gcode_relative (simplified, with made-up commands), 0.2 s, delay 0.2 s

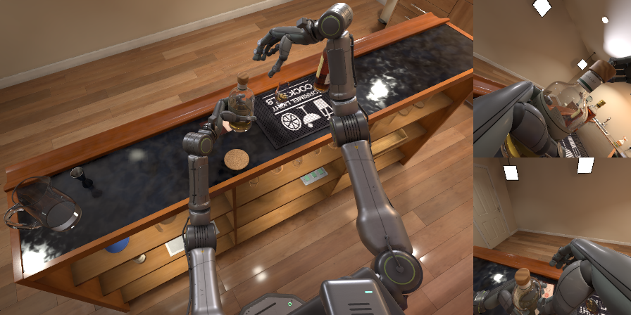R 782 -253 358, 0 56 -83, 100 0 1, 73, tips 18 12 148, 25 100 150, 5 104 149, -15 105 145, -33 111 128. L 777 -190 190, -12 -97 -19, -99 13 -1, 85, tips 12 -5 150, 24 -117 150, 5 -99 150, -15 -107 145, -33 -114 127. Camera 147 171 967, 49 -24 -84, -46 -89 -1

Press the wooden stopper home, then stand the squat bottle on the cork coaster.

T1 G91 G1 X1.5 Y-22.8 Z-9.8 A1.4 B0.2 C0.0 S70.8
T1 M100 (thumb) -0.3 -3.7 0.4
T1 M100 (index) 0.0 2.7 -0.1
T1 M100 (middle) 0.1 -2.9 0.0
T1 M100 (ring) 0.0 -2.1 0.0
T1 M100 (little) -0.3 -0.6 0.5
T2 G91 G1 X-22.4 Y16.3 Z-29.4 A-0.4 B-0.5 C-0.8 S68.8
T2 M100 (ring) 0.0 1.5 0.0
